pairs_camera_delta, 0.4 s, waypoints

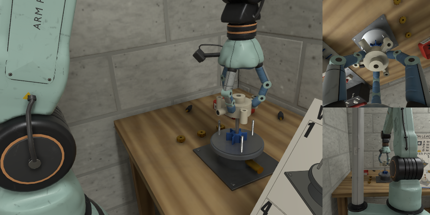R 184 -14 589, 10 90 42, 65 -38 66, 53, tips 0 -35 146, 30 17 146, -29 17 146. Base. Camera 421, -9 -90 -42

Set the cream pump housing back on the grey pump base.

position x=+2 y=+24 z=+11 rotation rx=-0.1 ry=-0.1 rz=+0.0 grip=-15 thumb thumb_x=+0 thumb_y=+15 thumb_z=-5 index index_x=-20 index_y=-11 index_z=-7 middle middle_x=+19 middle_y=-11 middle_z=-8 | base forward=+0 left=+0 turn_left=+0.0
